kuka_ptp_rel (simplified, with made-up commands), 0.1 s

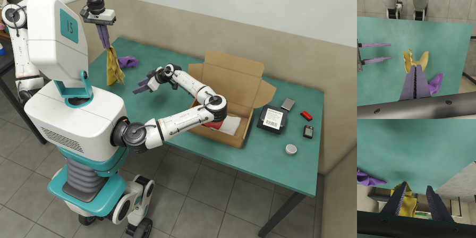R joints 100 48 -102 110 -49 45 -50, 416 -10 121, -6 76 -64, -100 -7 0, 50. L joints 148 22 -118 79 142 -100 61, 419 129 337, 0 0 -100, -22 98 0, 2. Torso joints 258. Base. Camera -360 -579 1018, 58 25 -77, 40 -91 1

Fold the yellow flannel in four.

L: PTP_REL {A1 0.38, A2 -0.15, A3 -0.56, A4 0.03, A5 0.34, A6 0.23, A7 3.51}
L: GRIP(0.0)
